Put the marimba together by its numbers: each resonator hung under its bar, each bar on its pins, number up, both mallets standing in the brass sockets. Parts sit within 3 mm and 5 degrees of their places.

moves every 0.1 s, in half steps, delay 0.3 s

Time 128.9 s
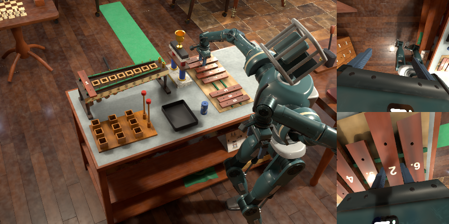C545 R569893751500600500457500590039e605800697 L594783481500600499480501598110e661743451

R503384499500466500500
R502372501500458500500
R503370499498456499500
R501370498498456499500e539472500
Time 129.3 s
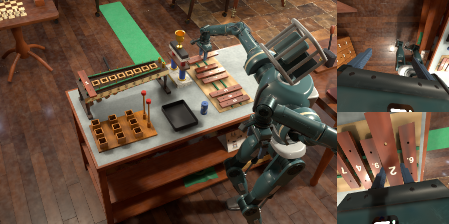C545 R569873751500600501445499583039e615787700 L594783481500600499480501598110e661743451

R501372498500456500500
R499372497500456500500
R494374493498456499500
R483384483498458499500
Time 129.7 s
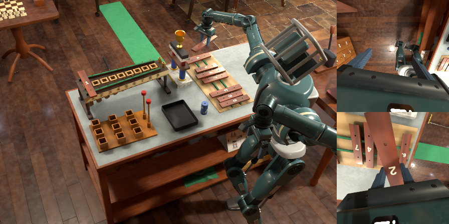C545 R569844751500600501420499560039e624779700 L594783481501600499480501598110e661743451

R471396470500460500500
R454412452500460500500
R440430439498462499500e462488492
R431454433498464499500e459486491
